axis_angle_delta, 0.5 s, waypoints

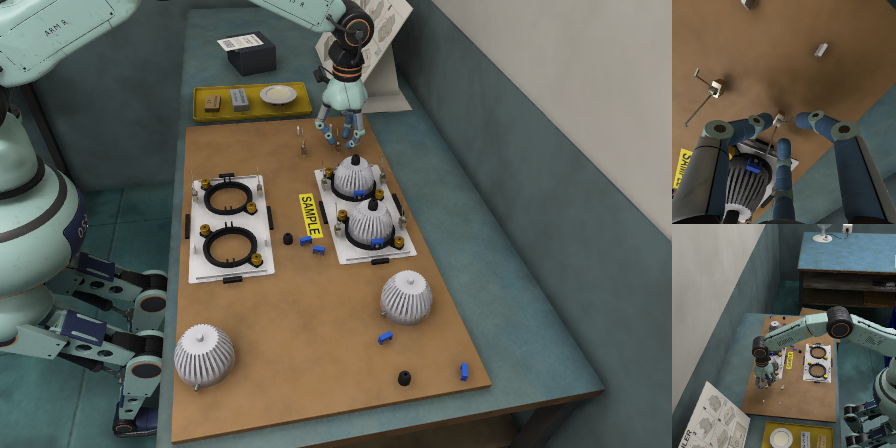R 611 67 49, -1 0 -100, 100 -2 -1, 30, tips 0 -23 146, 20 12 147, -20 12 147. Base. Camera 377 -807 637, 19 70 -69, 98 -22 4

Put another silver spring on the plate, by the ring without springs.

position: -0.1 0.1 -1.6; rotation: -0.69 -0.05 0.72 0.5; gripper: 3.1; index: 0.0 0.0 0.0; middle: 0.0 0.0 0.0
base: 0.0 0.0 0.0
